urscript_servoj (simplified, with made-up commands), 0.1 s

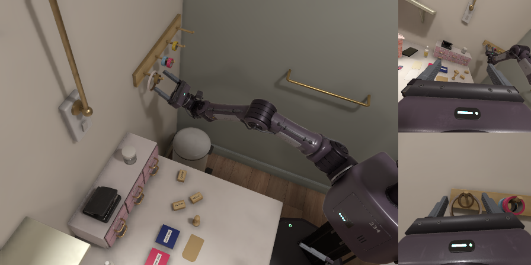R joints 120 43 138 69 -7 -83 18, 467 -823 353, 61 -55 57, -74 -64 18, 80. L joints 28 25 -2 138 -68 -12 -79, 430 1 375, 46 -89 -7, -81 -45 37, 110. Torso joints 622. Camera 825 2 1267, -34 -47 -81, -88 47 9
right: servoj([2.0963, 0.7508, 2.4013, 1.2038, -0.1255, -1.4561, 0.3090])
right: rq_move(70)
left: servoj([0.4817, 0.4434, -0.0355, 2.4165, -1.1832, -0.2160, -1.3750])
left: rq_move(0)
set_torso([0.622])

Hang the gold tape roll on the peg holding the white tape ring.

right: servoj([2.1795, 0.7062, 2.3525, 1.3757, -0.1378, -1.5545, 0.3182])
